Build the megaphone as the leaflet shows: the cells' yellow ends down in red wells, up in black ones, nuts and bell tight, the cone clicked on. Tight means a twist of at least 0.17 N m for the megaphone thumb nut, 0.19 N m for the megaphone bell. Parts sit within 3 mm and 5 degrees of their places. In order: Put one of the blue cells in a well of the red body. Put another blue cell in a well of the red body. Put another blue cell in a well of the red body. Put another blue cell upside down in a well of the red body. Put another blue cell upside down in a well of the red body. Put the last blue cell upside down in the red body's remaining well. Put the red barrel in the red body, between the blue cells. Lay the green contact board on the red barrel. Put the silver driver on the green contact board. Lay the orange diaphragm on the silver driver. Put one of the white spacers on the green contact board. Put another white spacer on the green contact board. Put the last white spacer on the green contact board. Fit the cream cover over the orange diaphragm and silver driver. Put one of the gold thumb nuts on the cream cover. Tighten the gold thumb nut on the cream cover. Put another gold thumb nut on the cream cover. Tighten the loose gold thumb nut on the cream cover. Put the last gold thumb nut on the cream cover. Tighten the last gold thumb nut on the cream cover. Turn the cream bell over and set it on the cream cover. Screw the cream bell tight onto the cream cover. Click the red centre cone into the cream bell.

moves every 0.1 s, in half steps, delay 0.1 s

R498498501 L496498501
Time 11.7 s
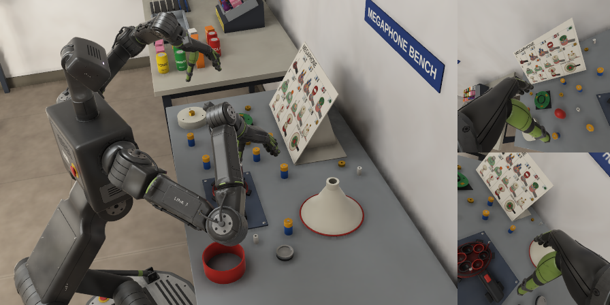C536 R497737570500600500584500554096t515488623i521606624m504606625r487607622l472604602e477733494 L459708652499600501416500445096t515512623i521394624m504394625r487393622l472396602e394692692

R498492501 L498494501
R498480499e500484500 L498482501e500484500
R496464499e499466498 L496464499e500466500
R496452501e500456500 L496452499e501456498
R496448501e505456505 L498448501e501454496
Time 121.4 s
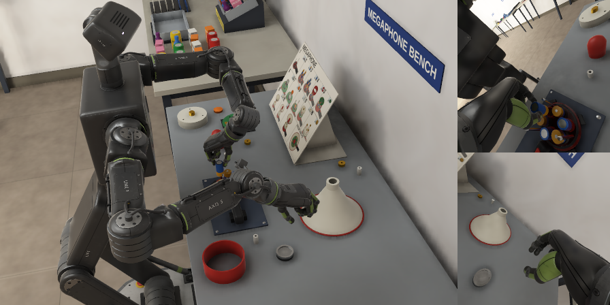C536 R525738507521598507592478534032t515523625i523570626m506570625r490540566l478539560e432692450 L468761597496600498594503467010t515471624i515437625m507455563r490457556l478459551e473701656

L498508501
L498508501
L498508501
L498508501
L498508501
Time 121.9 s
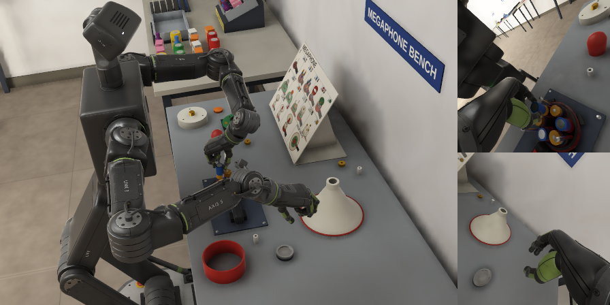C536 R525738507521598507592478534032t515523625i523570626m506570625r490540566l478539560e432692450 L468764597496600498594503467010t515471624i515437625m507455563r490457556l478459551e473703656

L498510501
L498510501
L498508501
L498508501
L498508501
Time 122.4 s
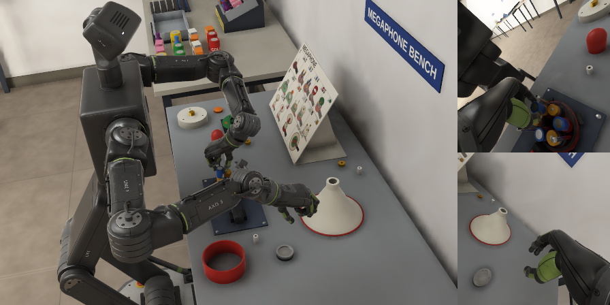C536 R525738507521598507592478534032t515523625i523570626m506570625r490540566l478539560e432692450 L468767597496600498594503467010t515471624i515437625m507455563r490457556l478459551e472705655

L498508501
L498508501
L498508501e502498492
L498510501
L499508502
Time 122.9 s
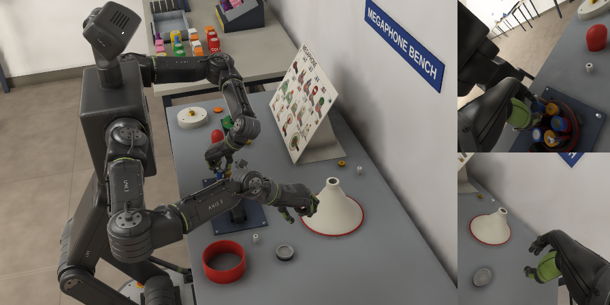C536 R525738507521598507592478534032t515523625i523570626m506570625r490540566l478539560e432692450 L468770597496600498594503467010t515471624i515437625m507455563r490457556l478459551e472706655

L500508500
L498508499
L498510501
L499510502
L499508502
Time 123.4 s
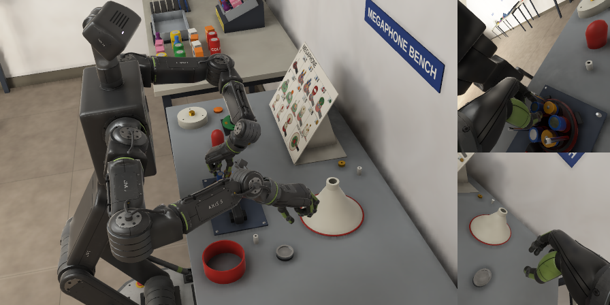C536 R525738507521598507592478534032t515523625i523570626m506570625r490540566l478539560e432692450 L468773597496600498594503467010t515471624i515437625m507455563r490457556l478459551e472707654

L498506501
hold
hold
hold
Lt500492498i501509497
Lt500501500i500501500
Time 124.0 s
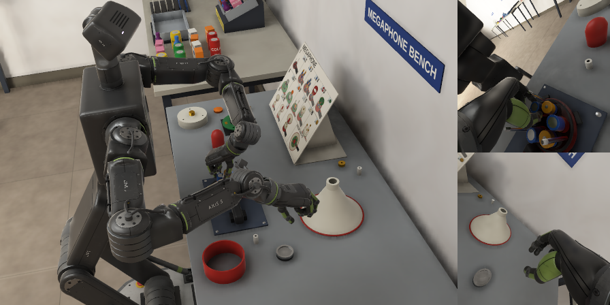C536 R525738507521598507592478534032t515523625i523570626m506570625r490540566l478539560e432692450 L468774597496600498594503467012t515472624i515435626m507455563r490457556l478459551e472708654

Lt500502500i500498500
Lt500503500i500497500
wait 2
L498488501
L498466501
L499446502
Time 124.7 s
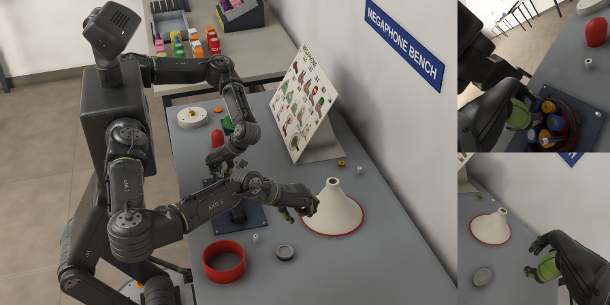C536 R525738507521598507592478534032t515523625i523570626m506570625r490540566l478539560e432692450 L468772597496600498594503467015t515475624i515432625m507455563r490457556l478459551e472707655

L499436502m500501503r500502502l500501502
L498434501m500500506r500501504l501503503e504464501
L496440501m500500506r500503505l501502505e504460501
L498456501m500500503r500501506e502476499
L498480501m500500502e501496498
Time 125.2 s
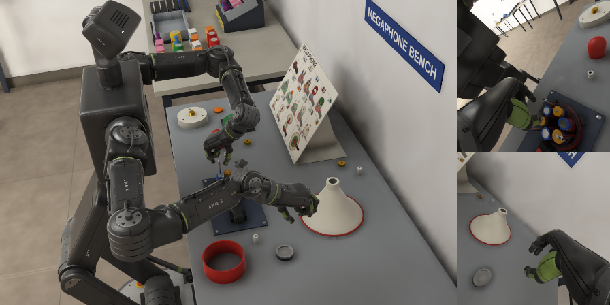C536 R525738507521598507592478534032t515523625i523570626m506570625r490540566l478539560e432691450 L468756597497600498594502467015t515475624i515432625m507456569r490460560l479461555e473698656

Lm500500502r500499503l500500502e501498496
Lr500500502
Lm499500502r500500502l500500502
Lm499500502r500500502
Lm500500502
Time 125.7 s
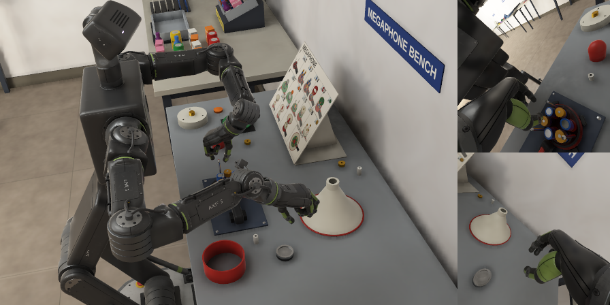C536 R525738507521598507592478534032t515523625i523570626m506570625r490540566l478539560e432691450 L468755597496600498594503467015t515475624i515432625m506456572r490460566l478461559e473698656

Lm500500502l501500501
Lm500500502
Rt500499500i500504500
Rt499485501i501519499m500510500r500500506l501500501
Rt499463497i500536494m499530497r498510529l501500515
Rt500450487i498549484m498546490r495546548l497521540
Rt500458482i497536486m498542487r494580534l490561539
